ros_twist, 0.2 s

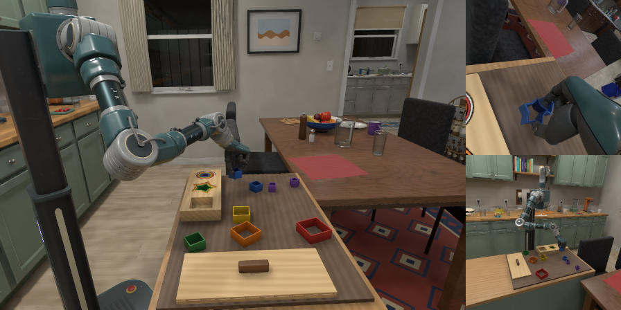R 443 -313 101, 1 -1 -100, 99 -12 1, 16, tips 15 25 124, 15 68 125, 6 45 62, -10 42 56, -22 42 51. Base. Camera -205 -971 492, 65 68 -34, 72 -70 -2

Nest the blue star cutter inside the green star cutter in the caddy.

twist: {linear: {x: -0.229, y: 0.091, z: -0.011}, angular: {x: -0.01, y: 0.01, z: 0.67}}
gripper: {position: 0.001}
thumb: {thumb_x: 0.000, thumb_y: 0.000, thumb_z: 0.000}
index: {index_x: 0.000, index_y: 0.000, index_z: 0.000}
middle: {middle_x: 0.000, middle_y: 0.000, middle_z: 0.000}
ring: {ring_x: 0.000, ring_y: 0.000, ring_z: 0.000}
little: {little_x: 0.000, little_y: 0.000, little_z: 0.000}
cmd_vel: {linear: {x: 0.000, y: 0.000}, angular: {z: 0.00}}
